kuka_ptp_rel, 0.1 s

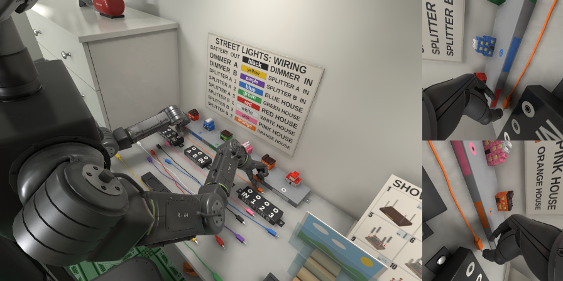R joints 40 -2 -47 57 -20 -74 26, 617 -79 37, 5 -59 -81, 99 15 -5, 10, tips 12 23 105, 13 55 105, 5 36 62, -8 34 55, -18 33 50. L joints 13 15 0 86 -22 -65 1, 543 407 37, -8 58 -81, -99 -14 0, 11, tips 13 -23 104, 13 -56 105, 5 -37 63, -8 -34 55, -17 -33 50. Torso joints 751. Base. Camera 101 -437 701, 48 63 -62, 82 -57 5

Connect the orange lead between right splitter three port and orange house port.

R: PTP_REL {A1 -0.04, A2 -0.01, A3 -0.02, A4 -0.24, A5 -0.05, A6 0.23, A7 0.13}
R: GRIP(10.5)
L: PTP_REL {A1 -0.04, A2 -0.06, A3 -0.04, A4 -0.13, A5 -0.11, A6 0.13, A7 0.12}
L: GRIP(10.8)
